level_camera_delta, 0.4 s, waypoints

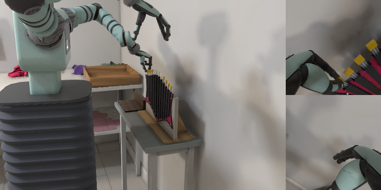R 23 98 928, 0 100 0, 99 0 14, 81, tips 13 -10 103, 18 89 104, 3 90 105. L 24 336 1548, 12 99 -7, -94 8 -34, 0, tips 13 -30 105, 14 -46 105, 6 -38 55. Base. Camera 581, 0 29 96, 100 0 0

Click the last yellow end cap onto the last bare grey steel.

R501500500500500500500t500500500 L501501500500500500507t500506499i499493500m500500501 B500500500
